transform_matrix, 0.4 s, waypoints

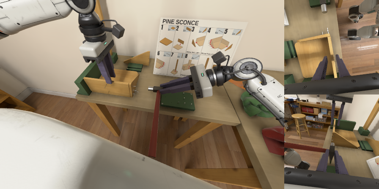R 434 34 97, -15 85 -50, 98 18 0, 21. L 396 269 121, 1 0 -100, -99 -16 -1, 32. Base. Head 20 52. Camera 141 26 413, 58 21 -79, 34 -94 0
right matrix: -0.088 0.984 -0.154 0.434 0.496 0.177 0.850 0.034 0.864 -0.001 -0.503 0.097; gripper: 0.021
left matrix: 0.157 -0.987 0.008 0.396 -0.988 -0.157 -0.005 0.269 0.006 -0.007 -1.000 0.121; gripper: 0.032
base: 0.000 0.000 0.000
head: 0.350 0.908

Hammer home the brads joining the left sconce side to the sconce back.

right matrix: -0.082 0.984 -0.158 0.434 0.494 0.177 0.851 0.034 0.866 -0.008 -0.501 0.097; gripper: 0.000
left matrix: 0.161 -0.987 0.003 0.396 -0.987 -0.160 0.031 0.269 -0.030 -0.008 -1.000 0.105
head: 0.348 0.908
